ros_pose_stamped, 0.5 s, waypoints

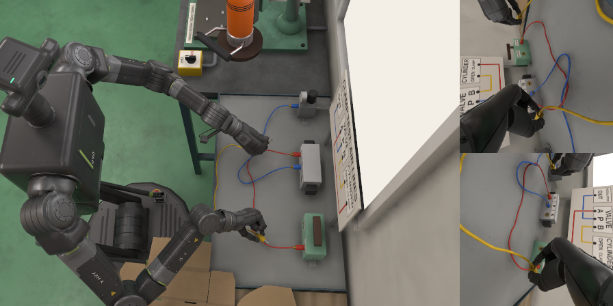R 530 -218 76, 51 -50 -70, 66 75 -6, 4, tips 15 32 124, 16 58 125, 7 45 63, -10 43 56, -22 42 51. L 566 96 75, 61 35 -71, -45 89 5, 4, tips 15 -33 124, 16 -58 126, 7 -45 63, -10 -42 56, -22 -41 52. Base. Camera 444 -536 1326, 0 44 -90, 100 -4 -1
right_pose: {position: {x: 0.5298, y: -0.2180, z: 0.0757}, orientation: {x: 0.315, y: 0.867, z: -0.161, w: 0.350}}
right_gripper: {position: 0.0042}
right_thumb: {thumb_x: 0.0152, thumb_y: 0.0321, thumb_z: 0.1242}
right_index: {index_x: 0.0158, index_y: 0.0575, index_z: 0.1255}
right_middle: {middle_x: 0.0066, middle_y: 0.0450, middle_z: 0.0629}
right_ring: {ring_x: -0.0099, ring_y: 0.0429, ring_z: 0.0563}
right_little: {little_x: -0.0217, little_y: 0.0418, little_z: 0.0514}
left_pose: {position: {x: 0.5656, y: 0.0963, z: 0.0748}, orientation: {x: -0.202, y: 0.902, z: 0.111, w: 0.364}}
left_gripper: {position: 0.0039}
left_thumb: {thumb_x: 0.0151, thumb_y: -0.0327, thumb_z: 0.1245}
left_index: {index_x: 0.0157, index_y: -0.0581, index_z: 0.1258}
left_middle: {middle_x: 0.0065, middle_y: -0.0451, middle_z: 0.0631}
left_ring: {ring_x: -0.0102, ring_y: -0.0422, ring_z: 0.0565}
left_little: {little_x: -0.0217, little_y: -0.0414, little_z: 0.0516}
base: {forward: 0.0000, left: 0.0000, turn_left: 0.000}

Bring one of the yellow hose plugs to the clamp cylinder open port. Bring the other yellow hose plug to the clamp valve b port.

right_pose: {position: {x: 0.5831, y: -0.1867, z: 0.0673}, orientation: {x: 0.109, y: 0.920, z: -0.084, w: 0.368}}
right_gripper: {position: 0.0000}
right_thumb: {thumb_x: 0.0163, thumb_y: 0.0449, thumb_z: 0.1202}
right_index: {index_x: 0.0178, index_y: 0.0448, index_z: 0.1207}
right_middle: {middle_x: 0.0066, middle_y: 0.0449, middle_z: 0.0632}
right_ring: {ring_x: -0.0106, ring_y: 0.0436, ring_z: 0.0556}
right_little: {little_x: -0.0213, little_y: 0.0418, little_z: 0.0514}
left_pose: {position: {x: 0.6015, y: 0.0053, z: 0.0670}, orientation: {x: -0.018, y: 0.927, z: 0.047, w: 0.371}}
left_gripper: {position: 0.0000}
left_thumb: {thumb_x: 0.0168, thumb_y: -0.0466, thumb_z: 0.1204}
left_index: {index_x: 0.0180, index_y: -0.0443, index_z: 0.1208}
left_middle: {middle_x: 0.0065, middle_y: -0.0446, middle_z: 0.0631}
left_ring: {ring_x: -0.0097, ring_y: -0.0416, ring_z: 0.0569}
left_little: {little_x: -0.0213, little_y: -0.0413, little_z: 0.0515}
base: {forward: 0.0003, left: 0.0000, turn_left: -0.001}
